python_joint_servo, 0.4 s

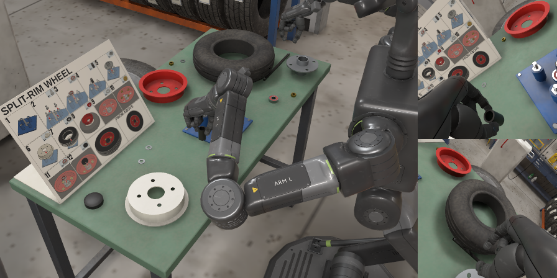R joints 100 100 -79 125 -97 71 -153, 370 -427 167, 0 0 -100, 100 -1 0, 11, tips 15 28 125, 15 65 125, 6 43 73, -10 40 66, -21 39 60. L joints 73 32 -59 116 46 -99 60, 486 92 117, 0 0 -100, -99 12 0, 9, tips 15 -29 125, 15 -61 126, 7 -45 64, -10 -42 58, -22 -41 52. Torso joints 248. Base. Camera 92 984 940, 29 -69 -66, -92 -38 0
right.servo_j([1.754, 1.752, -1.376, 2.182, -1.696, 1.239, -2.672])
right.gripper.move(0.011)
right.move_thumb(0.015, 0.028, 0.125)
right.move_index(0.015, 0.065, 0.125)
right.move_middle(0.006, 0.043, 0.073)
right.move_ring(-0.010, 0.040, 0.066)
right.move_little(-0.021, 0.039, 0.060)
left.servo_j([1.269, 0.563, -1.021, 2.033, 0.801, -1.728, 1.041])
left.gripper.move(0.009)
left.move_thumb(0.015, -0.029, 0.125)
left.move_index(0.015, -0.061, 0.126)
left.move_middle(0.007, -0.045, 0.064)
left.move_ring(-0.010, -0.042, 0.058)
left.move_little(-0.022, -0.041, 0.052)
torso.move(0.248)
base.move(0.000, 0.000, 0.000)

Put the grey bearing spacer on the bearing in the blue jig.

right.servo_j([1.755, 1.752, -1.374, 2.183, -1.694, 1.241, -2.671])
right.gripper.move(0.010)
right.move_thumb(0.015, 0.028, 0.124)
right.move_middle(0.006, 0.043, 0.074)
right.move_little(-0.021, 0.039, 0.059)
left.servo_j([1.364, 0.273, -1.112, 1.845, 0.752, -1.761, 1.111])
left.gripper.move(0.000)
left.move_thumb(0.016, -0.038, 0.123)
left.move_index(0.016, -0.052, 0.123)
left.move_ring(-0.011, -0.042, 0.057)
left.move_little(-0.021, -0.041, 0.053)
